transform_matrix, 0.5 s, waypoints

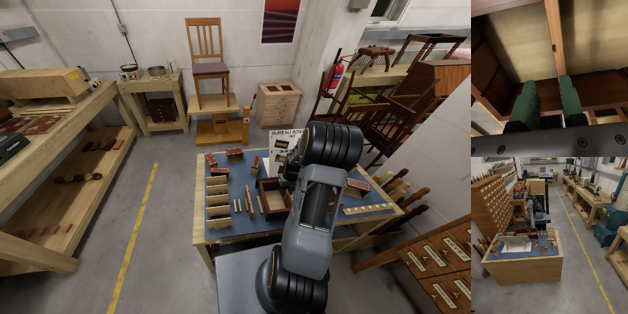R 400 -180 897, -11 0 -99, -5 -100 0, 27. Base. Head -11 45. Camera 20 150 1562, 70 -14 -70, -19 -98 0
matrix: 0.993 -0.055 -0.106 0.400 -0.055 -0.998 0.003 -0.180 -0.106 0.003 -0.994 0.897; gripper: 0.027
base: 0.000 0.000 0.000
head: -0.192 0.777

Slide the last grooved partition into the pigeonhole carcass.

matrix: 0.992 -0.063 -0.105 0.382 -0.063 -0.998 0.008 -0.007 -0.105 -0.001 -0.994 0.906; gripper: 0.032
